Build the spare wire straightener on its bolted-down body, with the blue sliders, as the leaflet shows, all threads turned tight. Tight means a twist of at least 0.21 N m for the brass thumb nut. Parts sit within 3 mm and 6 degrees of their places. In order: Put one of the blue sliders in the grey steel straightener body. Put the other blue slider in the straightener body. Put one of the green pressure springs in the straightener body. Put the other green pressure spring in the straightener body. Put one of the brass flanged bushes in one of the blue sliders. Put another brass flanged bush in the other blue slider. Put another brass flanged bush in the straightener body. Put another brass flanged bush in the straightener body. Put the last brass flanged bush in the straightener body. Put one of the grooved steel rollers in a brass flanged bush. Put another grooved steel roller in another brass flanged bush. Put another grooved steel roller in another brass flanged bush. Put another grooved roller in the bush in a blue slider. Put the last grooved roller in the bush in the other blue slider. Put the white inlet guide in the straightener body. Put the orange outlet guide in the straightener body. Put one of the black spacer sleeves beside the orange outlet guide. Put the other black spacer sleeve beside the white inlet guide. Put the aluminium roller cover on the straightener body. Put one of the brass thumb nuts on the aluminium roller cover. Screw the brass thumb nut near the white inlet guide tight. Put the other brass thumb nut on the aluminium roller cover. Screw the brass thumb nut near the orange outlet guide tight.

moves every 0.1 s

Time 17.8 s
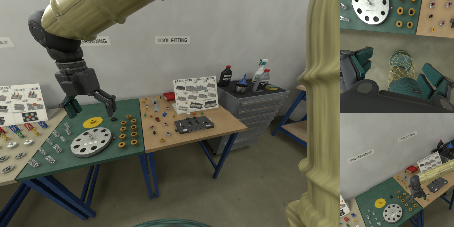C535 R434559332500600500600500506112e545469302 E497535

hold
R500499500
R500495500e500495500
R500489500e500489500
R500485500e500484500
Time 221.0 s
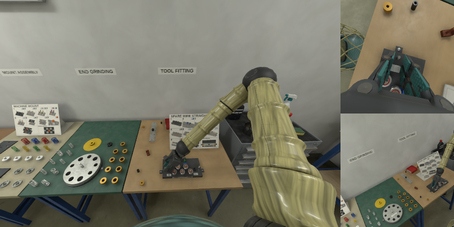C535 R496691355459591498496500600023e593543367 E483536

R500505500e500507501
R500505499e502507501
R500507500e502508502
R500504500e501506501
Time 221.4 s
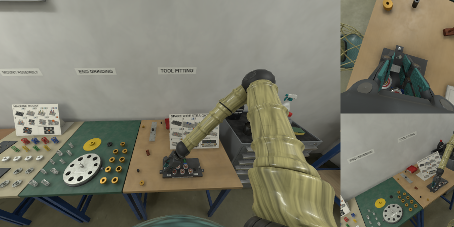C535 R496693355458591498496500600023e593546368 E483536

R500502500e500502501
R500500499
hold
R500500500
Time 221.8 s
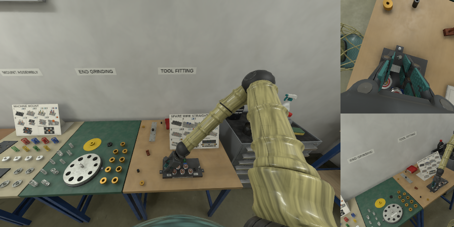C535 R496693355458591498496500600023e594547368 E483536

hold
hold
hold
R500500499500500500510
R500500499500500500505
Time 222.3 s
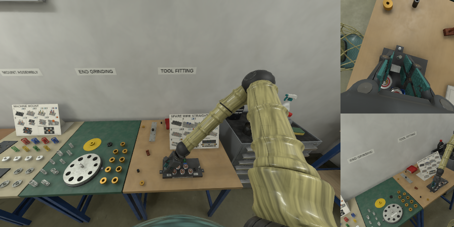C535 R496693355458591498496500600031e594547368 E483536

hold
hold
R499497500
R499492500
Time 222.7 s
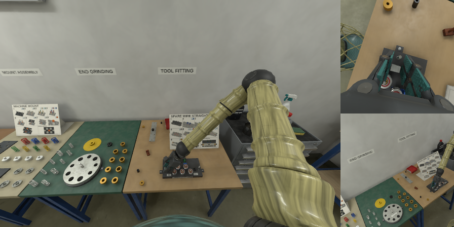C535 R496693355458591498496500600028e594546367 E483536

R500485500500501500500
R501475501500502499500
R504473504500506498500
R509480510500513495500
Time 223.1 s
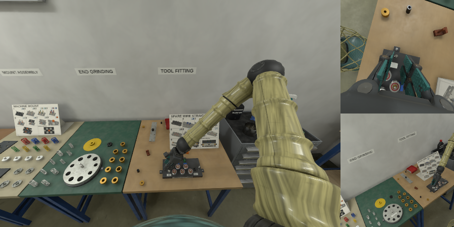C535 R497684356459591500501500600028e594536364 E483536

R517490516499521492500e510492492
R522498522498528490500e509498495
R524504524496532488514e504501499
R525505524495534488500e497499501
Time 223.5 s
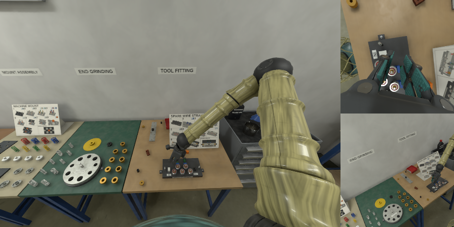C535 R507682366478597510545501589033e598534362 E483536

R526505523494534489500e494496501
R526505524492534489500e493497502
R526505524490534491500e496500501
R526505524490534492500e502504501
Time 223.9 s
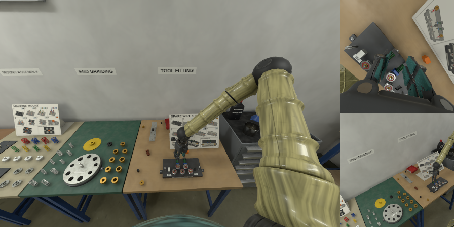C535 R519684376496600504584501554042e597533362 E483536

R526504524489534493500e509509500
R524504523488533495500e513513500
R523504521489531497500e516517499
R520503519490527498500e517516498
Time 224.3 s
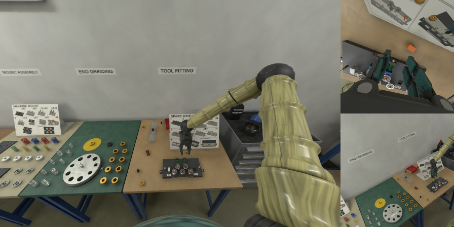C535 R528686385501599489599500513042e603539361 E483536

R517503516492522499500e515514498
R512503512494517500500e512512498
R507504507496511500500
R503506504498506500500
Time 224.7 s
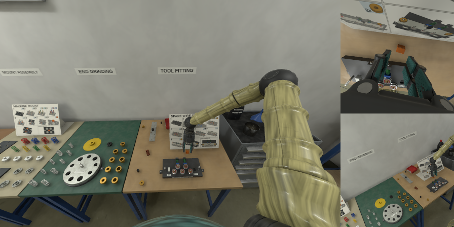C535 R534687391497598478599500486042e608544361 E483536

R501505502
R500504500
R500503499
hold
